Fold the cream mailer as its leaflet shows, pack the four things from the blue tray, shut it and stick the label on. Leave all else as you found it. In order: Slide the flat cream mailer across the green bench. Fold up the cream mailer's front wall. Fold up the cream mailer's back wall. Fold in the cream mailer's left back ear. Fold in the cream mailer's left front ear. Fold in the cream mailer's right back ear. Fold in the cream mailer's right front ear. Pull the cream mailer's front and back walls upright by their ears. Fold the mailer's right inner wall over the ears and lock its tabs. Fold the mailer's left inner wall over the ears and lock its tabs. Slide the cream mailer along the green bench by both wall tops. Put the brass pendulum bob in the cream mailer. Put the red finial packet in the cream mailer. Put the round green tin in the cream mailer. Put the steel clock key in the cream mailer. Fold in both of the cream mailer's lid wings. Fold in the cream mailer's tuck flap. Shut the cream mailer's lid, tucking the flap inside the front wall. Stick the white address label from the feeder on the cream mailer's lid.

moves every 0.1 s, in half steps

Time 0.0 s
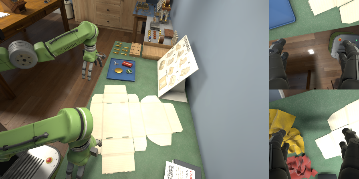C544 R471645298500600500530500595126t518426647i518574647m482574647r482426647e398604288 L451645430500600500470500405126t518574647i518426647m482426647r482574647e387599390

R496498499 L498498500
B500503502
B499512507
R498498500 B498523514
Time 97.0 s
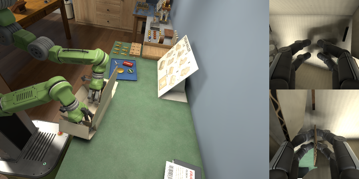C544 R462663344536593492524499597000t518495646i518509647m482507647r482493646e366621333 L463664385493594467522534591013t518514646i518485647m482485647r482516647e392608420

hold
L496514501502500500500t500515503i500498500m500498499r500511502
L494484499509498493500t500518503i500496500m500496500r500513502
L492448501516498487500t500516503i500498500m500498500r500511502
L495424507517498483500t500511500i500495500m500495500r500506500
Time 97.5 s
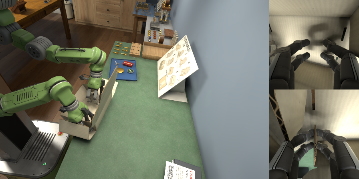C544 R462663344536593492524499597000t518495646i518509647m482506647r482493646e366621333 L462659385498596473523527594030t518529649i518482647m482482647r482526649e389607420

L499420520517498483500t500496498r500498498
L502430537518498487500t500494498i500495500m500495500
L505444552522500491500t500494498
L511470567524500500500t500497499
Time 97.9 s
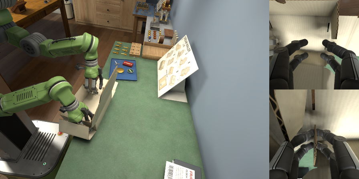C544 R462663344536593492524499597000t518495646i518509647m482507647r482493646e366621333 L462644393508599486524512596032t518525647i518477647m482477647r482524647e385603420

L512492571527500507500i500499500m500499500
L508500546519500505500
L503500517
hold
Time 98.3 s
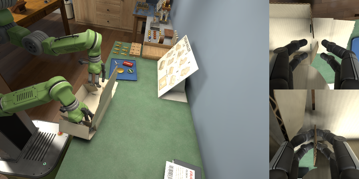C544 R462663344536593492524499597000t518495646i518509647m482506647r482493646e366621333 L464643403505600498524500597031t518524647i518476647m482477647r482524647e388601420

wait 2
Rt501511495i500482491m500482491r500515492 L500500498
hold
L499500496
hold
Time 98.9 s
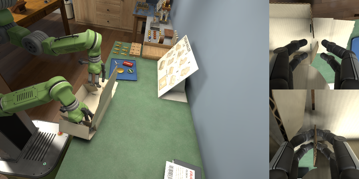C544 R462663344536593492524499597000t518495646i518509646m482506647r482493646e366621333 L464643403505600499524500597031t518524647i518476647m482476647r482524647e388601420

hold
L500498500
hold
L500510500500484500500
L500532502498460502500
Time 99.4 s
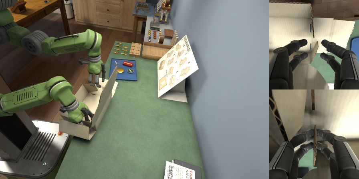C544 R462663344536593492524499597000t518495646i518509646m482506647r482493645e366621333 L464644403505600499519500598031t518524647i518476647m482476647r482524647e388601420

L502552502498456502500
L504566501498476500500
L502556500t500495500i500505500m500505500r500495500
L500526500500498500500
